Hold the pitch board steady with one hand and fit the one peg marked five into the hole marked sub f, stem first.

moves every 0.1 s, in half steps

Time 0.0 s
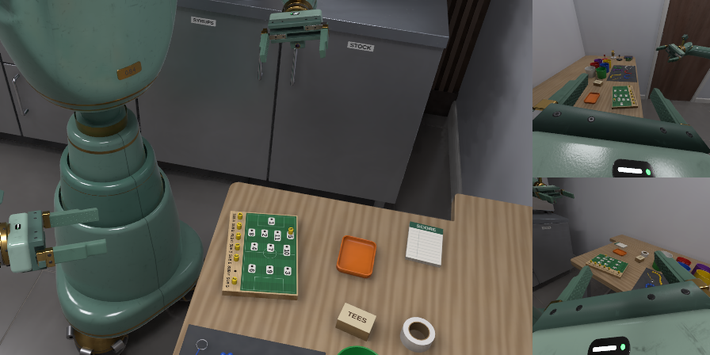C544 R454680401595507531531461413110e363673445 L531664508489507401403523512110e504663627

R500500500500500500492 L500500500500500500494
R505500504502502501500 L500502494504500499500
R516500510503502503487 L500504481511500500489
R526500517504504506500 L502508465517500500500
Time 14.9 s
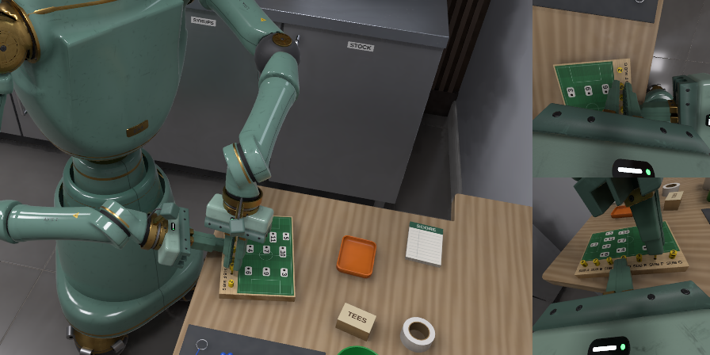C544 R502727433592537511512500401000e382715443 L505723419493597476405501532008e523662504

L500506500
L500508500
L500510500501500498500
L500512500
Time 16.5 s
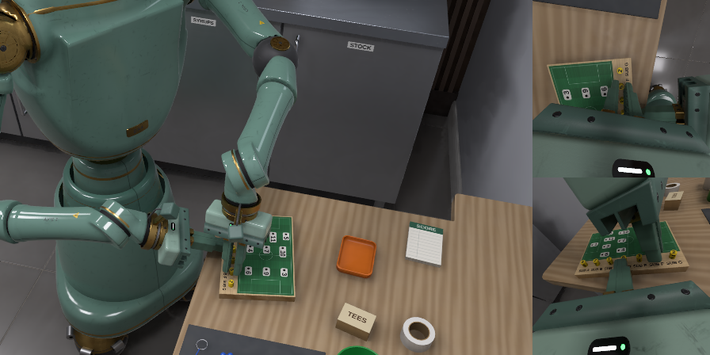C544 R503727433592537511512500401000e382715443 L505726419493597476405502532019e523664503

hold
hold
L501498498
L501490498
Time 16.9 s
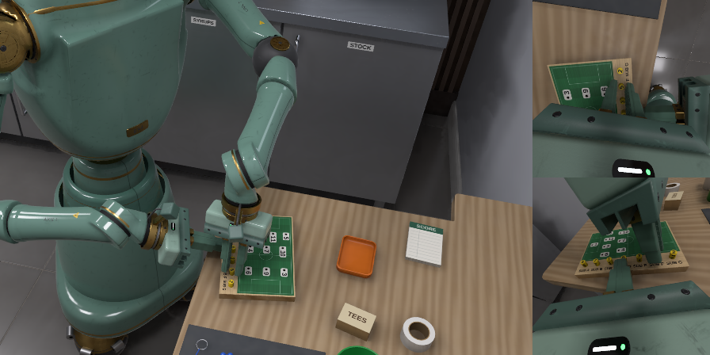C544 R503727433592537511512500401000e382715443 L505726419493597476405502532015e522664503

R497502501 L501478503
R496478501 L502462507
R485448499499500502518 L505444517500500500513
R465422496 L510428537
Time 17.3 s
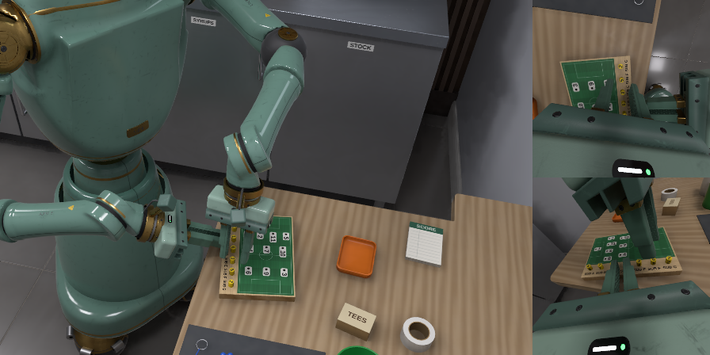C544 R500719433592538511512500401018e381714441 L506716422494597475405502532028e526659505

R443416495499500502537 L516422558502500501521
R426422493 L521430573
R424438494500500500514 L518444574501500503510
R434456494 L515460565
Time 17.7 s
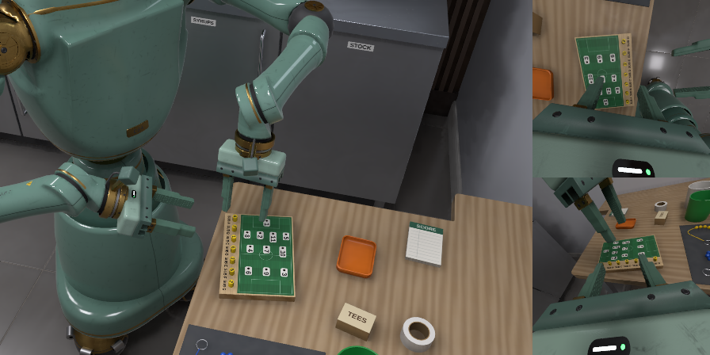C544 R485704431592539510511499401060e368706436 L510702437493597475405501532060e539651516

R455474497 L512476544
R479490499 L505490521
R494498500
hold
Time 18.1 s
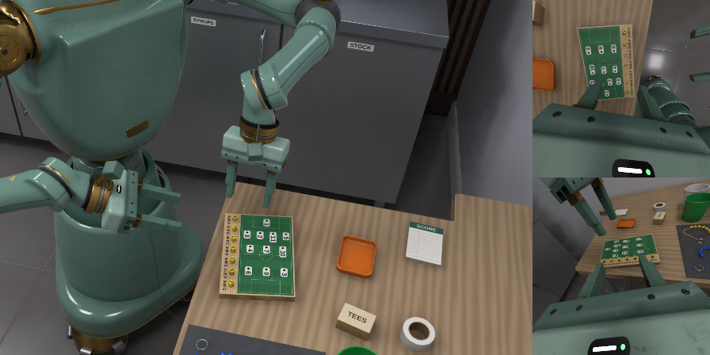C544 R481702431592539510511500401060e362703435 L511700441493597476405501532060e543649521

R500498500 L499500502
hold
hold
L500500500
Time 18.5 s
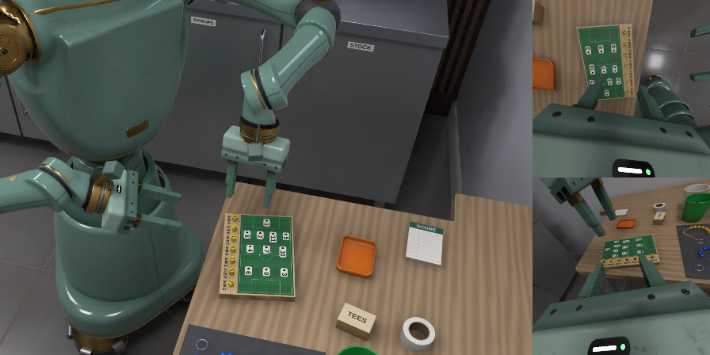C544 R481701431592539510512500401060e362703435 L511700441493597476405501532060e543649521

R499500502
hold
hold
hold
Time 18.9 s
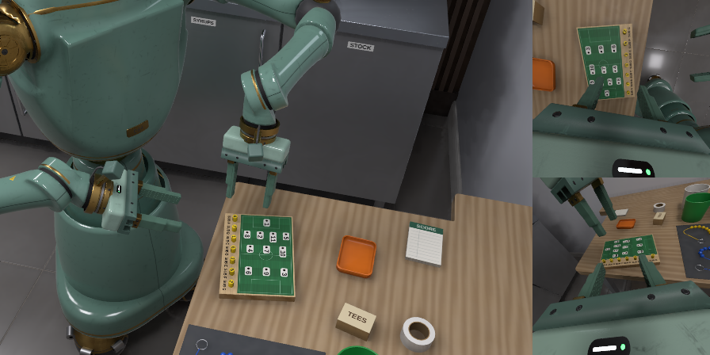C544 R481702431592539510512500401060e362703435 L511700441493597476405501532060e543649521

done
